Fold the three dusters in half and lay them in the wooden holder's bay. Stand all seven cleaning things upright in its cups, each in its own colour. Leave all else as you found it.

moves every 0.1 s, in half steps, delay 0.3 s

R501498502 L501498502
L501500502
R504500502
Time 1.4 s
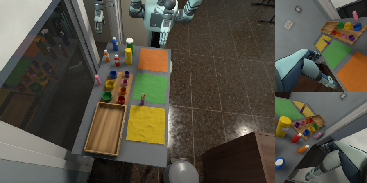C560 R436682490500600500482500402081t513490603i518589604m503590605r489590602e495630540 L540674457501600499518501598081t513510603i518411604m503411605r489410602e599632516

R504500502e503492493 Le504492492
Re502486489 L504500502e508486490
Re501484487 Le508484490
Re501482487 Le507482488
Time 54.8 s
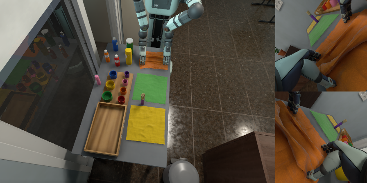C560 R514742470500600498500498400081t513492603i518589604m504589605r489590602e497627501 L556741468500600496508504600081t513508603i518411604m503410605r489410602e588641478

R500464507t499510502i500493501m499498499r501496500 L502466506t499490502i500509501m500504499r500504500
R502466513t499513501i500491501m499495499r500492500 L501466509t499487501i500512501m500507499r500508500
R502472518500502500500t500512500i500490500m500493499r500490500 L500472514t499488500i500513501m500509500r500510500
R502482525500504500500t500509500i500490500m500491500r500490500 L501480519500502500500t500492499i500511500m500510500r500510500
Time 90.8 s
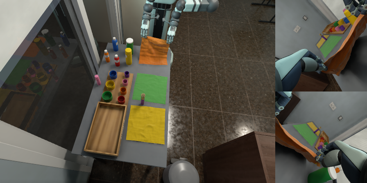C560 R517701495493596473477472407000t514537603i518549605m504547604r489544602e493608555 L559705483492596474527527592000t512467606i516456606m502457608r490462603e633654522

R513446513496518501500 L504436485494522502500
R513446513497518502500 L504434485494522502500
R515446514497518502500 L504436485497522502500
R513448513496518501500t501514494 L503438486497520502500
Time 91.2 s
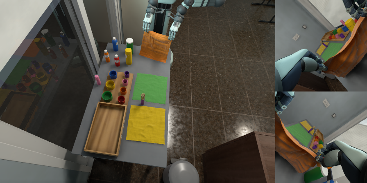C560 R520689497489595471465469411000t514537603i518549605m504547604r489544602e501602560 L560692479486595473542530586000t512467606i516456606m502457608r490462603e643648526

R512452511496516501500e533480524 L504444488497518502500e514494510
R508464509498512501500e531482525 L502458492497514502500
R504476507498508501500m500497499e525488519 L501474494498508501500
R501488504e512494511 L499486498498504501500
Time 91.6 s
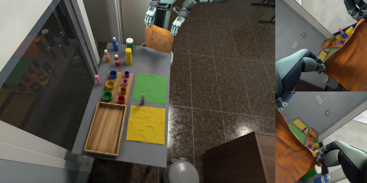C560 R523678499484594470455466418000t514537603i518549605m504547604r489544602e508597566 L561679475481594473554533578000t512467606i516456606m502457608r490462603e648645529

Ri499488496
hold
hold
Rt501515494i498488495r500499500
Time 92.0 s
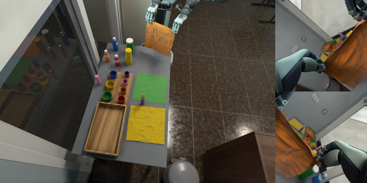C560 R524675500482594470452465420000t514537603i519549606m504547604r489544602e512595569 L562675474479594473556534575000t512467606i516456606m502457608r490462603e649645530

Rm500497499
Ri498487495
R498498504t501515493
Rm500496498r500499500
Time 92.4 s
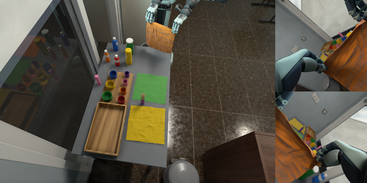C560 R524675500482594470452465419000t514537603i518549606m503547604r489543602e512595569 L562675474479594473556534575000t512467606i516456606m502457608r490462603e649645530

hold
hold
hold
hold
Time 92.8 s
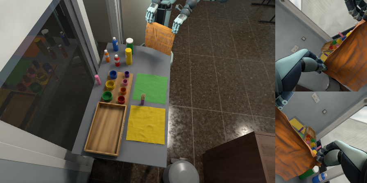C560 R524675500482594470452465419000t513537603i517549606m503547604r489542602e512595569 L562675474479594473556534575000t512467606i516456606m502457608r490462603e649645530

hold
hold
hold
hold
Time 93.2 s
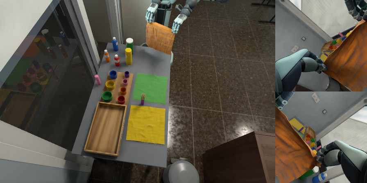C560 R524675500482594470452465419000t513537603i517549606m503547604r489542602e512595569 L562675474479594473556534575000t512467606i516456606m502457608r490462603e649645530

hold
hold
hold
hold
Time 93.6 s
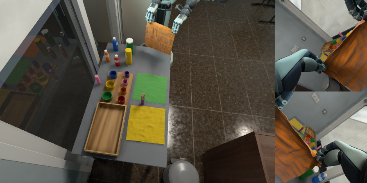C560 R524675500482594470452465419000t513537603i517549606m503547604r489542602e512595569 L562675474479594473556534575000t512467606i516456606m502457608r490462603e649645530

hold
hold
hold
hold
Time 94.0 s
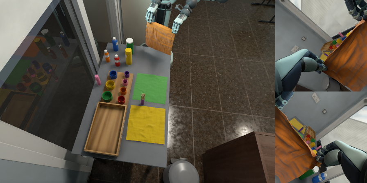C560 R524675500482594470452465419000t513537603i517549606m503547604r489542602e512595569 L562675474479594473556534575000t512467606i516456606m502457608r490462603e649645530

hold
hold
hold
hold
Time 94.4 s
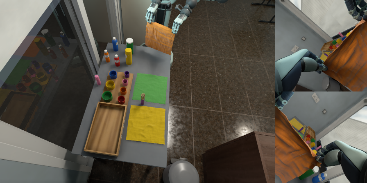C560 R524675500482594470452465419000t513537603i517549606m503547604r489542602e512595569 L562675474479594473556534575000t512466606i516456606m502457608r490462603e649645530

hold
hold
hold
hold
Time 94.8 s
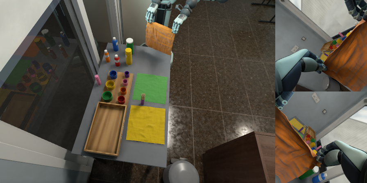C560 R524675500482594470452465419000t513537603i517549606m503547604r489542602e512595569 L562675474479594473556534575000t512466606i516456606m502457608r490462603e649645530

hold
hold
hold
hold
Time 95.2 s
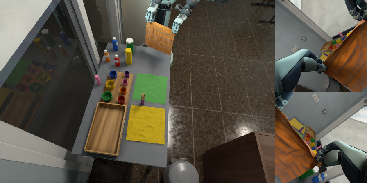C560 R524675500482594470452465419000t513537603i517549606m503547604r489542602e512595569 L562675474479594473556534575000t512466606i516456606m502457608r490462603e649645530

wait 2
B501501500
B503505499
B506511497
R500500500 B510518495
B513524493
L504500499 B517531492
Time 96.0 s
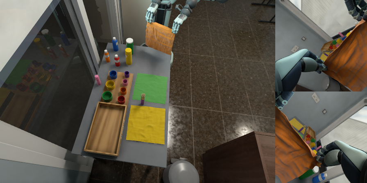C560 R524675500483594470452465420000t513537603i517549606m503547604r489542602e513595568 L562675474479594473557534575000t512466606i516456606m502457608r490462603e650645528

B520536491
B523540489
B525545488
B528549487
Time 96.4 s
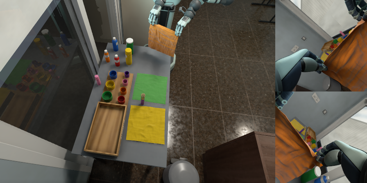C560 R531675492482594471450465421000t513537603i517549606m503547604r489542602e523595559 L569675465479594473558534574000t512466606i516456606m502457608r490462603e659645517

B530553486
B532556485
B533559484
B535562483
